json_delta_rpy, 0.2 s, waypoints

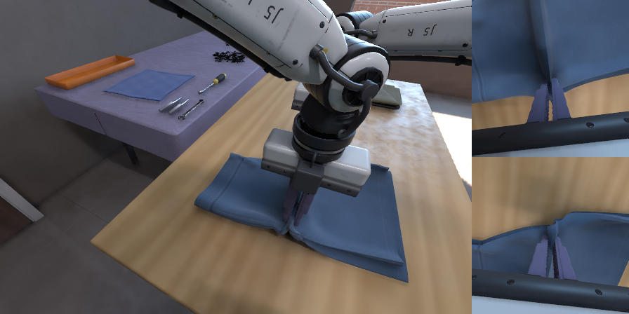R 563 -92 54, 0 0 -100, -23 -97 0, 11. L 373 -47 55, 1 0 -100, -22 -98 0, 7. Base. Head 11 42. Camera 152 16 386, 73 14 -67, 19 -98 0

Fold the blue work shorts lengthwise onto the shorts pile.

{"right": {"position": {"x": 0.0, "y": 0.0, "z": 15.0}, "rotation": {"roll": -0.1, "pitch": -0.1, "yaw": 0.0}, "grip": 0.05}, "left": {"position": {"x": -1.0, "y": -0.2, "z": 15.0}, "rotation": {"roll": 0.1, "pitch": 0.1, "yaw": -0.1}, "grip": 0.03}, "base": {"forward": 0.1, "left": 0.0, "turn_left": 0.0}}
